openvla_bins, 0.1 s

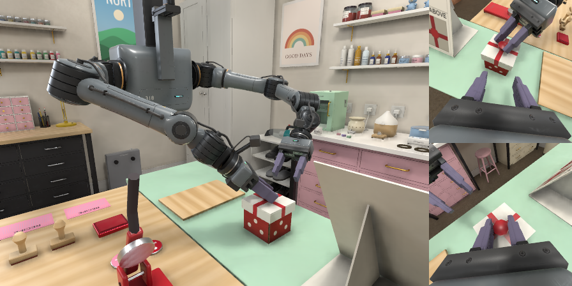R 145 133 657, 77 59 23, 9 26 -96, 33. L 216 93 749, -46 79 -42, -79 -14 60, 56. Base. Camera 407, -2 -97 -25

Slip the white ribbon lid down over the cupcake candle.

128 128 128 128 128 128 124 128 128 128 128 128 128 152 128 128 128
